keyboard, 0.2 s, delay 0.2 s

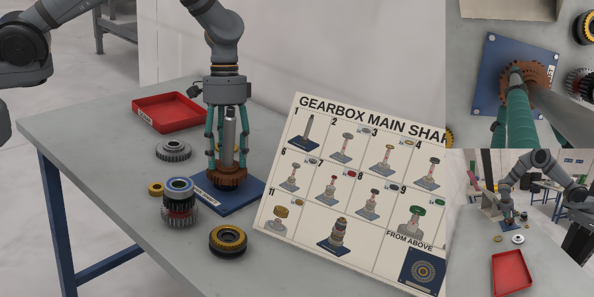R 36 547 906, 6 95 -29, 18 -30 -94, 67. Camera 614, 3 49 87, 100 -5 0

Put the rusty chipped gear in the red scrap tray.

> r7 x9
